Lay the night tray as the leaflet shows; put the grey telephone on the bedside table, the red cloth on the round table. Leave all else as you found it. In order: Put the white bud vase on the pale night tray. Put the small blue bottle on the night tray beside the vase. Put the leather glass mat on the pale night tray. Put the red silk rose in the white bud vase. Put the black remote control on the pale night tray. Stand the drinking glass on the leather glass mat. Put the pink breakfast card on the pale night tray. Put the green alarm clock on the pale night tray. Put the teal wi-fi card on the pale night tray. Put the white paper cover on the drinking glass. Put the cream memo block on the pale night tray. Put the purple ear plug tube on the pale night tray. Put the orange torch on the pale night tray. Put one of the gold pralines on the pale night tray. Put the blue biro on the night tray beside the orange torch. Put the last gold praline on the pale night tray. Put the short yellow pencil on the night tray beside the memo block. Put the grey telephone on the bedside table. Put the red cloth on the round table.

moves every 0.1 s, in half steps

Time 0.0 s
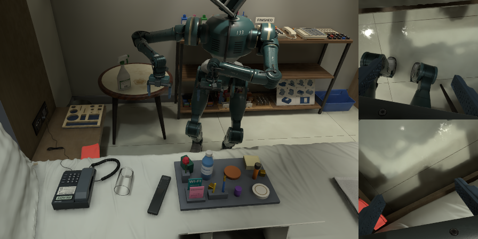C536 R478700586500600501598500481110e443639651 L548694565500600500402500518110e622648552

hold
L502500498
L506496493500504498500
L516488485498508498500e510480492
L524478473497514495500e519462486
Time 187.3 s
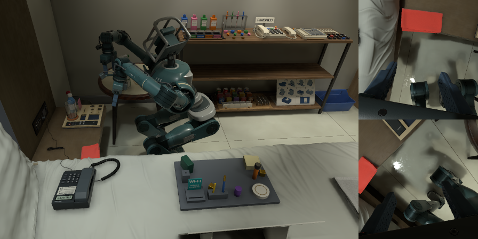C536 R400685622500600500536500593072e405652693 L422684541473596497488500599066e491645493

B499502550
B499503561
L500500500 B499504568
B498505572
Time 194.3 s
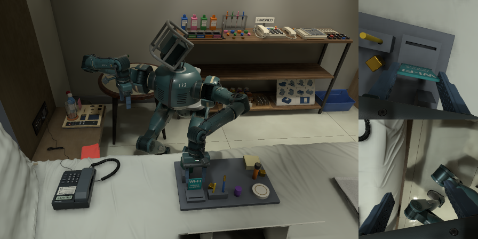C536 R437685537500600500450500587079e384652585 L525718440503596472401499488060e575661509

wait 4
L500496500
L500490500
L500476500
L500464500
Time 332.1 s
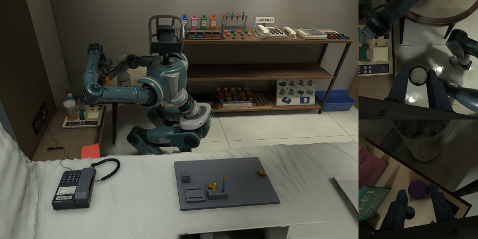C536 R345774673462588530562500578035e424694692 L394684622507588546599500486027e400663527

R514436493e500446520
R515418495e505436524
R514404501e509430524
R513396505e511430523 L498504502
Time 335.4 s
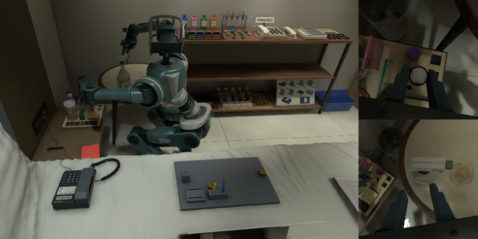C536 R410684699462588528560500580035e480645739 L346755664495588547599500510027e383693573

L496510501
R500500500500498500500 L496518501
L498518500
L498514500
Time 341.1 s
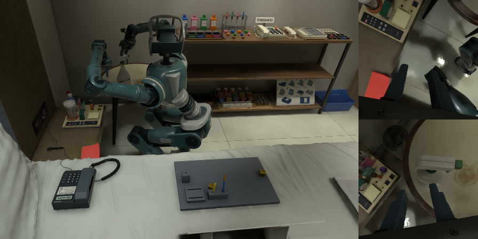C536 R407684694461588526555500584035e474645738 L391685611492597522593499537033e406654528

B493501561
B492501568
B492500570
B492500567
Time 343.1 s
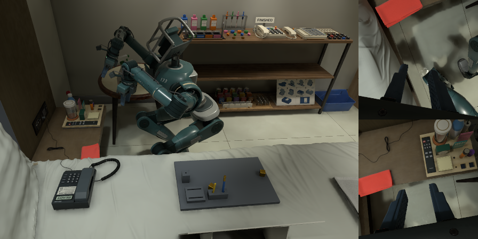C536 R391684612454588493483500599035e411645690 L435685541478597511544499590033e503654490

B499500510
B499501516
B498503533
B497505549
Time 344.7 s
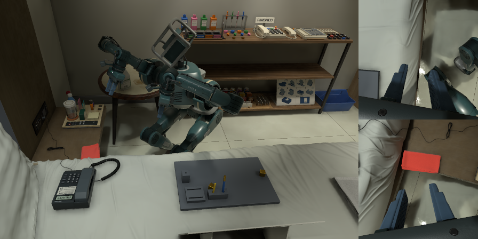C536 R412684560462588473441500581035e394645639 L483685516476597500499500600033e566654500

B498507560
B498507568
B497508570
B497508567
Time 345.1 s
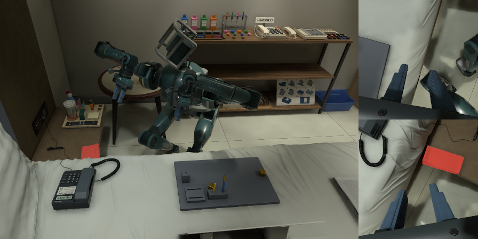C536 R424684543467588467429500570035e395645615 L502685511476597496483499598033e590654511

B498507560
B499505549
B499504535
B499502519
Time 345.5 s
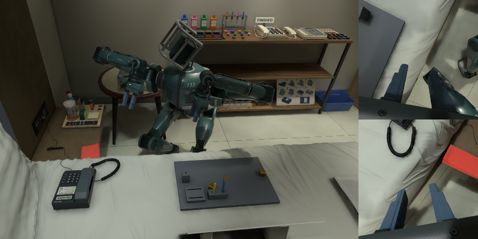C536 R441684527473588462417500556035e399645596 L524685510477597492466499594033e607654523

hold
hold
hold
hold
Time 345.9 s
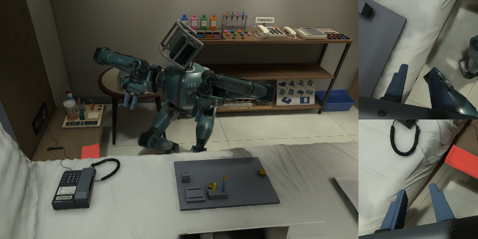C536 R442684527474588461417500556035e399645595 L525685510477597492465499594033e608654524

R500500500500500500497 L500500498500500500497
L505502487500496500500
L510506472500492500497
L519510451500484500497
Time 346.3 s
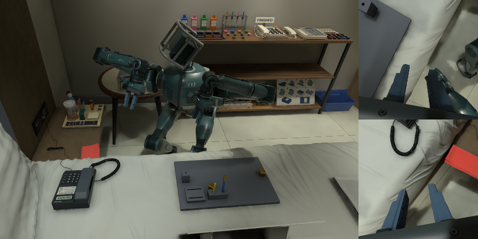C536 R442684527474588461417500556032e399645595 L526685506478597491461499592027e608655524

L525512432500478500497
L531514415500474500497
L533516407498472500497
L534518403498472500497e499508496
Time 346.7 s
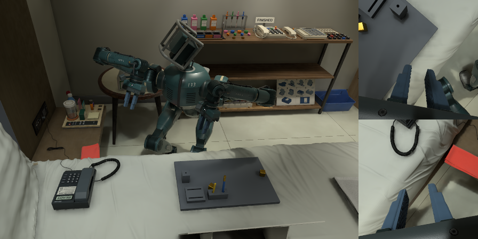C536 R442684527474588461417500556032e399645595 L533689488480597487444500583021e610659523

L536518401498472500497
L536516401498470500500
L536516403498470498500
L534516403497470497500
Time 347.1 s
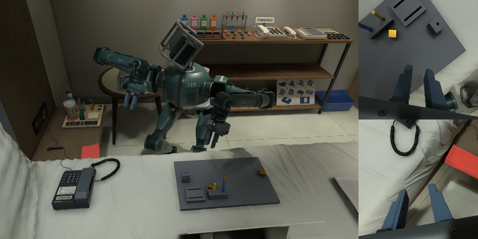C536 R442684527474588461417500556032e399645595 L541692467484597483427500568020e607660521

L534516403497472497500e473500484
L536518403497470497500e467498483
L535516405497470497500
L532516411497474497500
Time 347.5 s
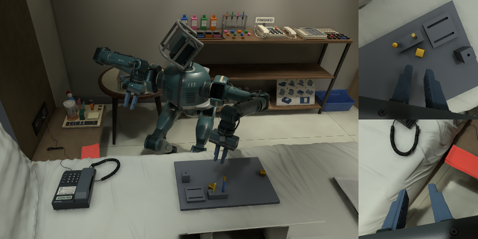C536 R442684527474588461417500556032e399645595 L549696447490597479414503551020e600661517

L528512420497476497500
L520510439497482497500
L513506460498488498500
L504502480498494500500
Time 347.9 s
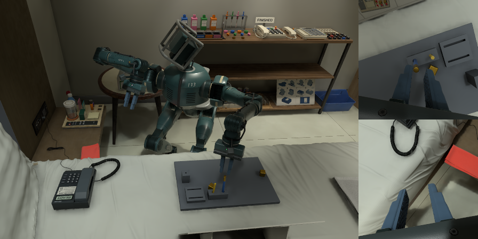C536 R442684527474588461417500556032e399645595 L554698435495597477409505540020e592662513

hold
hold
L500500500
hold
L502510500
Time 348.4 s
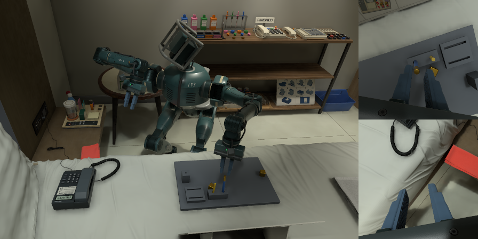C536 R442684527474588461417500556032e399645595 L554698435495597476409505540020e591662513

L502520498500500502500
L504532499
L502538500
L502536500
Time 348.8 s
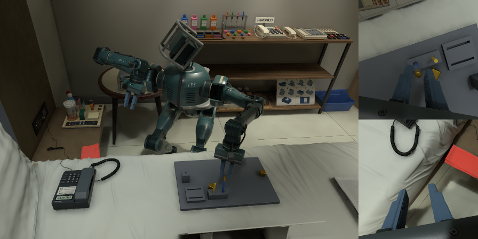C536 R442684527474588461417500556032e399645595 L555704435494597476409504540020e594665512

L500526500
L500516500500500502500e504502499
L500512500e504500501
Le502500500
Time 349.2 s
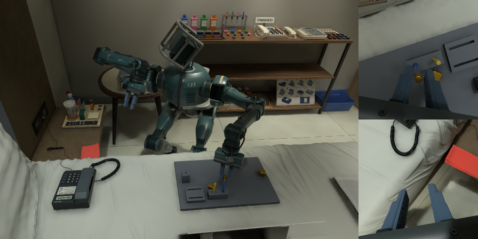C536 R442684527474588461417500556032e399645595 L555708435493597476409504540020e595667513

hold
hold
L500500500500500500497
L500500500500500500496
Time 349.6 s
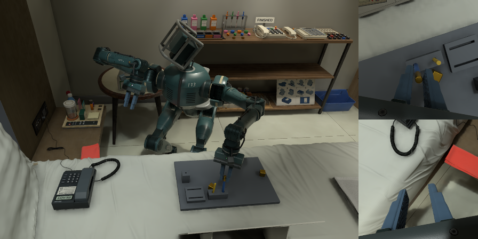C536 R442684527474588461417500556032e399645595 L555708435493597476409504540016e596667513

L500500500500500500497
hold
L500500500500500500497
hold
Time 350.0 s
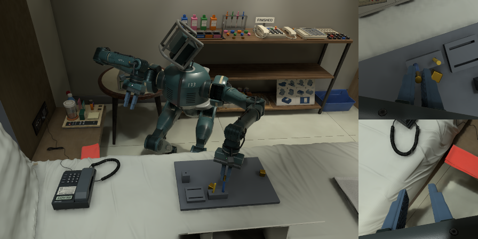C536 R442684527474588461417500556032e399645595 L555708435493597476409504540011e596667513

L500500500500500500497
hold
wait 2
L500496500
L500488500
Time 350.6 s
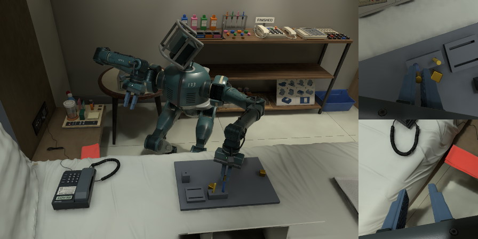C536 R442684527474588461417500556032e399645595 L555708435493597476409504540009e595667513

L498476500
L498462500
L495450503500502500500
L494446509500508500500
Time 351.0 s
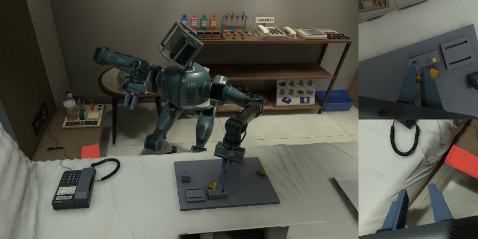C536 R442684527474588461417500556032e399645595 L554699436493597476409504541009e593664513

L489452524502518500500
L483462541502530502500
L477474558502544502500e535488518
L474484570502552502500e541494519
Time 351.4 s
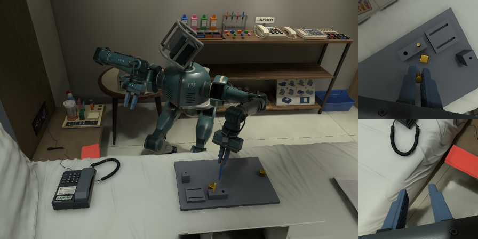C536 R442684527474588461417500556032e399645595 L550692445486597479423502563009e597661515

L473488576503556503500e539500519
L473490576503556503500
L473490578502558502500
L475490578502558500500
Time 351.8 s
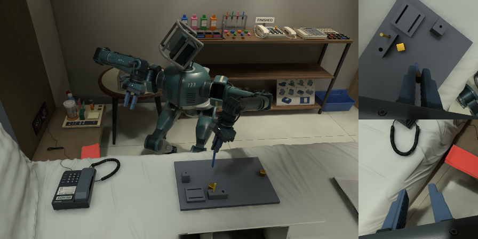C536 R442684527474588461417500556032e399645595 L544690462478597488456501590009e605661519

L475490576502556500500
L475490576502556500500
L475490576502558500500e509498506
L475490578502558500500e507496506
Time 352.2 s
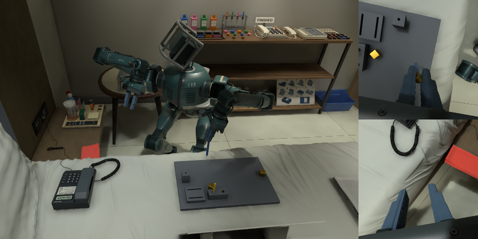C536 R442684527474588461417500556032e399645595 L538688478475597499497500600009e608662520

L475490578500556500500e502496502
L477490579500556500500e498498500
L477490577502558500500e496496499
L477490577502558500500
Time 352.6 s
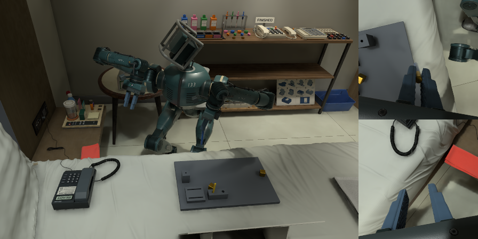C536 R442684527474588461417500556032e399645595 L533685495477597510538500592009e608661521

L477490577502556500500
L477490577502556500500
L480490571502552500500
L482490562502546500500
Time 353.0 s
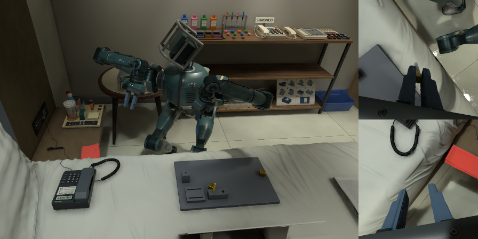C536 R442684527474588461417500556032e399645595 L528683509481597517568500573009e604660519

L488494544500534500500
L492498529500522500500e492490500
L497498516502512500500e498492502
hold
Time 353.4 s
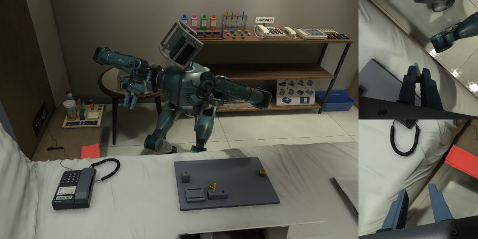C536 R442684527474588461417500556032e399645595 L526682516485597521581500559009e602659518

hold
hold
B499501504
B497506517
B494513534
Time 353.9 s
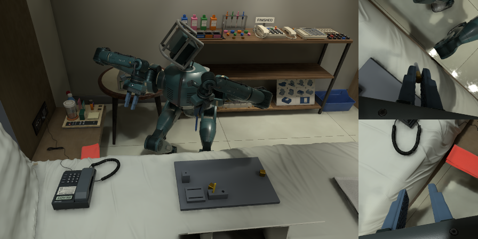C536 R444684526475588461416500554032e400645593 L529682516485597521580499560009e605659520

B490519550
B488522561
B487524566
B487523564
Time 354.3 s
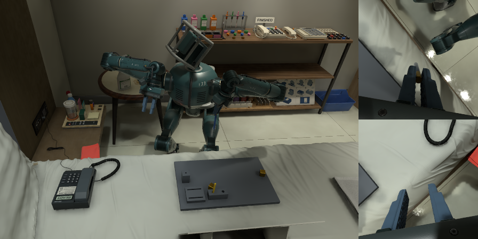C536 R470684516481588457408500539032e415645575 L555683522481597518568500573009e629659538

B488520557
B491516544
B495510527
B499504512
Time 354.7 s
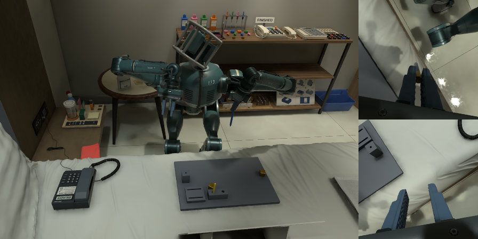C536 R491684513487588455404499527032e429645563 L574682529479597515558500581009e646659556

B501504513
B503511528
B505519546
B506524559
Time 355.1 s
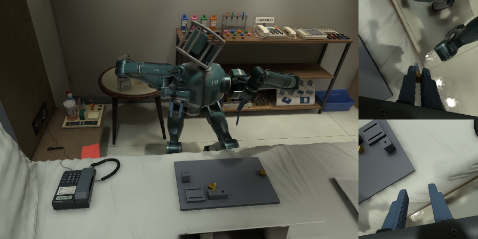C536 R504684509491588454402500519032e438645554 L586682532478597514551500586009e655659563

B506527565
B505527565
B505524559
B504519547
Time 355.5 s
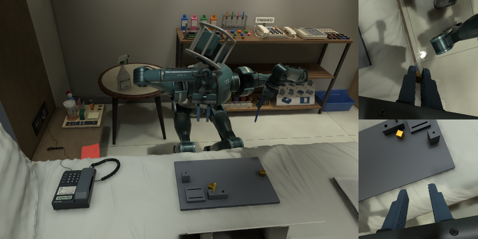C536 R537684503500588453400499500032e463645535 L613683541475597509534500594009e674659585

L498500500 B503513531
B501505514
hold
hold
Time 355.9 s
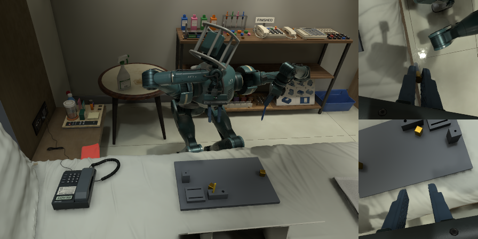C536 R547684502502588453400500494032e471645530 L620683544475597508528500596009e679659592

hold
hold
R511508494500502500500
R523516489
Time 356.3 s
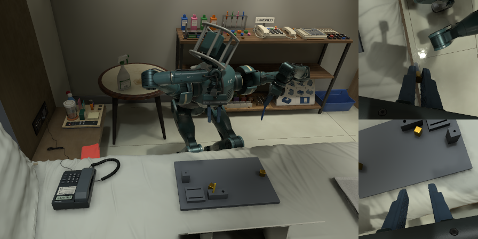C536 R546684502502588453400500494032e471644530 L620683544475597508529500596009e679659592

R542530478500504500500
R557540472500508500500
R571550464500510500500
R576552461500510500500
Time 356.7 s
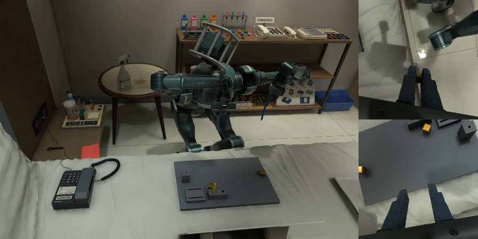C536 R559692496500588453400499500032e484645524 L620683544475597508529500596009e679659592

R578554462500508500500e586508472
R580554462498508498500e587512476
R580554460498510498500e589520479
R578556460498510500500e592526483
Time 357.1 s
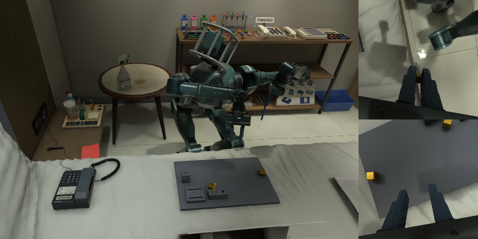C536 R576704488497588453400500507032e503648518 L620683544475597508529500596009e679659592

R578554460500510500500
R580554460500508498500
R580554460498508498500
R578554460498510500500
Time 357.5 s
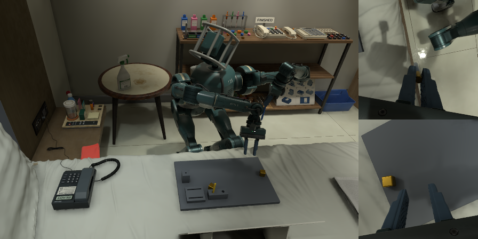C536 R593716480493589454401500514032e523656516 L620683544475597508529500596009e679659592

R574550463498510500500
R564544469500508500500
R548532476
R531520482498502498500
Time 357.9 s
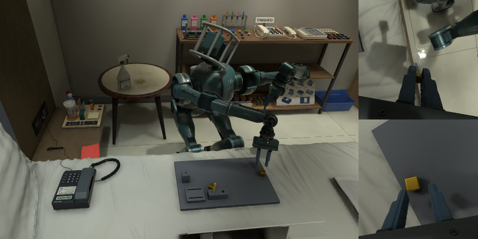C536 R606725473490589455402499520032e540667519 L620683544475597508529500596009e679659592

R515510489498502498500
hold
R500498500
hold
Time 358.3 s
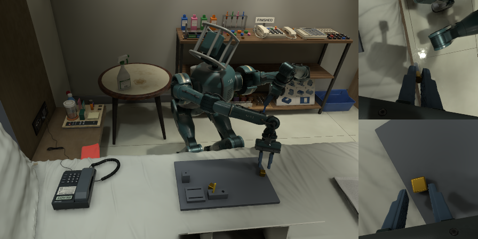C536 R608727472490588454402500521032e543668520 L620683544475597508529500596009e679659592

hold
hold
R497506493
R494514489500498502500
R493522484
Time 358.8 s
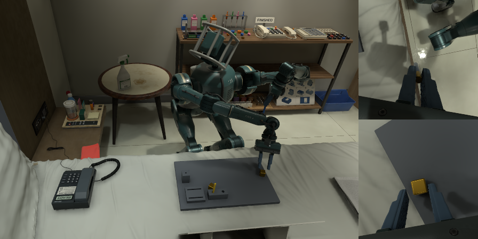C536 R608728471490588454402500520032e542669520 L620683544475597508529500596009e679659592

R495524485
R496520489
R499512494
hold
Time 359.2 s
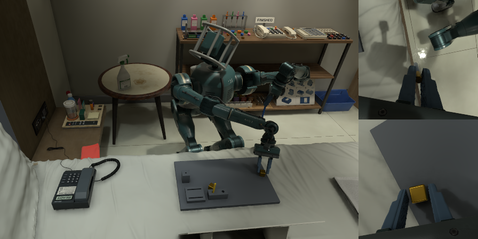C536 R607732468490588454402499520032e542672519 L620683544475597508529500596009e679659592

R500502500
hold
hold
R500502500e502494502
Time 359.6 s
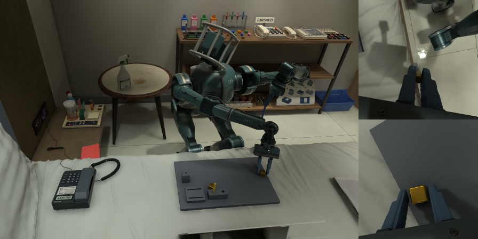C536 R607732468490588454402499520032e542672519 L620683544475597508529500596009e679659592

R500504500500498500500
R500506500
R500508500500496500500
R500506500
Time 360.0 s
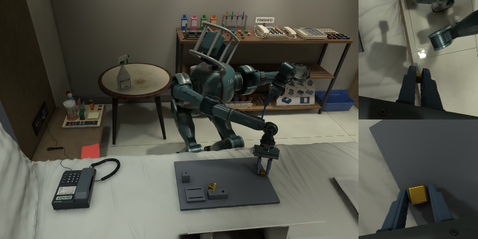C536 R607734469491588454402499517032e542672519 L620683544475597508529500596009e679659592

R500504500
hold
hold
hold
R500500500502498500497
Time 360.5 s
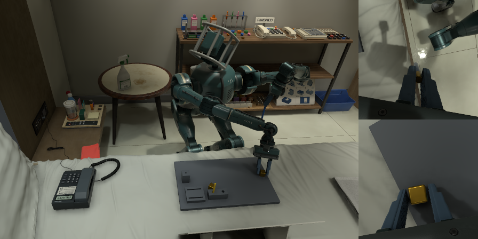C536 R607734469491588454402499517032e542672519 L620683544475597508529500596009e679659592

R500500500502498500496
hold
R500500500500500500497
hold
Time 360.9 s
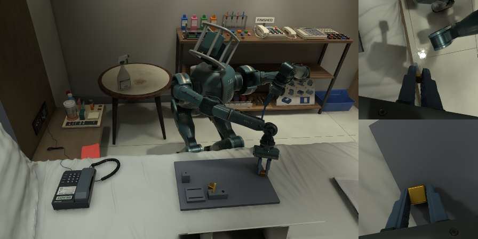C536 R607734468491589454401499517025e542672519 L620683544475597508529500596009e679659592

R500500500500500500497
hold
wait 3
R500496500500500500496
R498490500500500500509
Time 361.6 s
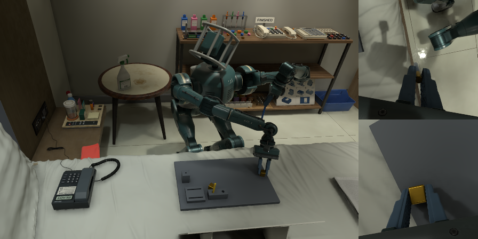C536 R607734469491589454401499517023e542672519 L620683544475597508529500596009e679659592

R495476503
R490464506500496500500
R476452515500488500500
R459446526500480500500
